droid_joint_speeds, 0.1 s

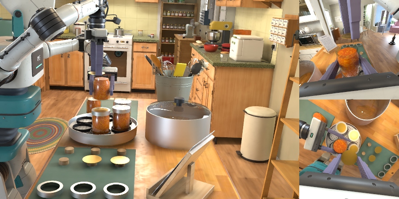R joints 130 28 -96 94 126 -102 48, 395 -110 294, 0 -1 -100, 32 -95 0, 64. L joints 100 43 -104 114 -29 21 -62, 413 -74 201, 2 -94 -34, -100 -3 1, 71. Torso joints 388. Camera 496 -1515 561, 8 96 -26, 100 -7 5

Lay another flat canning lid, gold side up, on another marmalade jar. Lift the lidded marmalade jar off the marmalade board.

[-0.09, -0.25, 0.04, -0.24, -0.04, -0.03, -0.21, 0.57, 0.03, -0.28, 0.00, -0.11, -0.03, -0.06, 0.07, 0.52, 0.000]
